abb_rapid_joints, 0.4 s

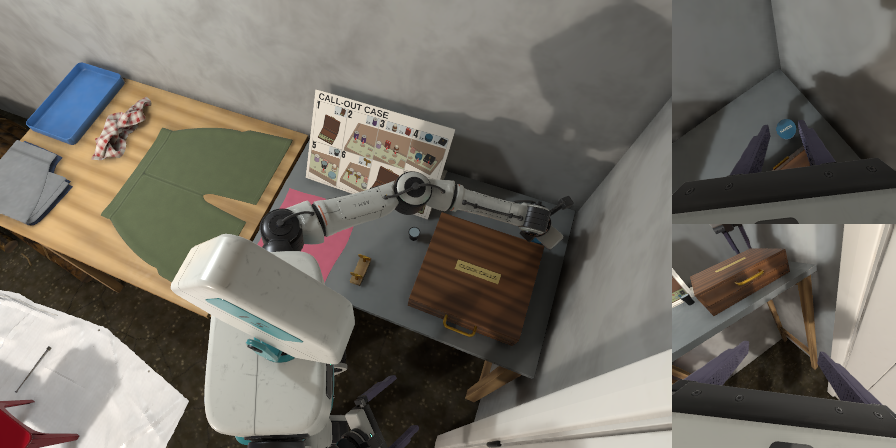R joints -34 40 -31 137 -4 -33 43, 300 -81 809, 65 51 -56, 36 -86 -37, 128. L joints 85 23 -102 38 74 -61 58, 730 356 878, 39 27 -88, 57 -82 0, 53. Torso joints 376. Base. Camera 229 -205 2114, -6 45 -89, 100 -3 -8
T_ROB_R: MoveAbsJ [-33.7,39.9,-30.8,137.1,-3.7,-33.0,43.2], vmax, fine, tool0;
T_ROB_R: g_MoveTo 128.0;
T_ROB_L: MoveAbsJ [84.6,22.8,-101.9,37.9,74.0,-60.7,58.5], vmax, fine, tool0;
T_ROB_L: g_MoveTo 52.9;
Set_torso [376.5];
Set_base [0.0,0.0,0.0];

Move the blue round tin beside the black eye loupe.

T_ROB_L: MoveAbsJ [82.6,19.6,-100.9,31.3,74.7,-59.1,55.2], vmax, fine, tool0;
